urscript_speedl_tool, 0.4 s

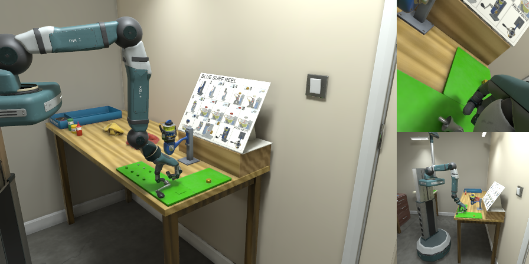R -120 562 1113, 0 100 1, 92 0 40, 15, tips 17 26 106, 17 68 108, 6 44 74. Base. Camera 1391, 0 30 95, 100 0 0

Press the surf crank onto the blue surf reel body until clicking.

speedl(in_tool([0.003, 0.000, 0.046, 0.00, 0.00, -0.01]), a=5)
rq_move(213)
set_thumb([0.000, 0.000, 0.000])
set_index([0.000, 0.000, 0.000])
set_middle([0.000, 0.000, 0.000])
set_base([0.000, 0.000, 0.000])
